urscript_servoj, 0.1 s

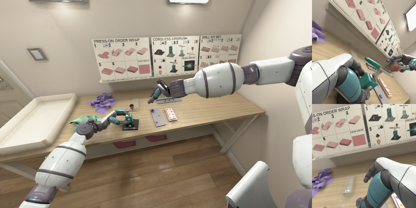R joints 137 71 -129 123 29 -43 135, 727 -301 178, 39 53 -75, 80 -60 -2, 34, tips 21 20 153, 22 93 154, 8 54 93. L joints 62 23 -45 83 108 -45 10, 725 -118 69, -44 -86 -26, -89 45 0, 30, tips 21 -32 153, 30 -82 154, 6 -83 154. Torso joints 444. Camera 207 -43 609, 67 -38 -64, -50 -87 0
servoj([2.3949, 1.2454, -2.2535, 2.1415, 0.5088, -0.7518, 2.3577]) # right
rq_move(183) # right
set_thumb([0.021, 0.020, 0.153]) # right
set_index([0.022, 0.093, 0.154]) # right
set_middle([0.008, 0.054, 0.093]) # right
servoj([1.0858, 0.4037, -0.7851, 1.4441, 1.8785, -0.7896, 0.1780]) # left
rq_move(191) # left
set_thumb([0.021, -0.032, 0.153]) # left
set_index([0.030, -0.082, 0.154]) # left
set_middle([0.006, -0.083, 0.154]) # left
set_torso([0.444])

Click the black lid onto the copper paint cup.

servoj([2.2826, 1.3094, -2.2313, 2.0582, 0.3637, -0.5872, 2.4104]) # right
rq_move(211) # right
set_thumb([0.021, 0.029, 0.153]) # right
set_index([0.023, 0.082, 0.155]) # right
set_middle([0.008, 0.055, 0.093]) # right
servoj([1.0857, 0.4034, -0.7832, 1.4427, 1.8814, -0.7922, 0.1749]) # left
rq_move(222) # left
set_thumb([0.022, -0.059, 0.145]) # left
set_index([0.029, -0.064, 0.148]) # left
set_middle([0.006, -0.074, 0.151]) # left
